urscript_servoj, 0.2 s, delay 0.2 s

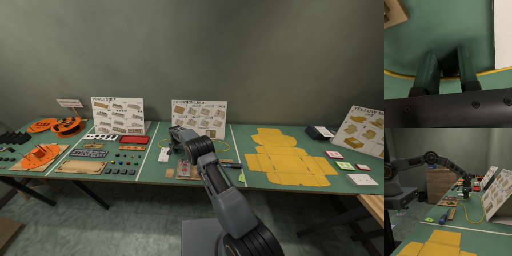R joints -23 68 55 0 57 37, 617 232 15, -1 0 -100, 25 97 0, 27. Torso joints 508. Base. Camera 24 162 745, 75 -4 -66, -6 -100 0
servoj([-0.3931, 1.1873, 0.9605, 0.0021, 1.0024, 0.6451])
rq_move(182)
set_torso([0.508])
set_base([0.000, 0.000, 0.0000])

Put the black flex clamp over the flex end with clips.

servoj([-0.3903, 1.1867, 0.9521, 0.0022, 1.0110, 0.6419])
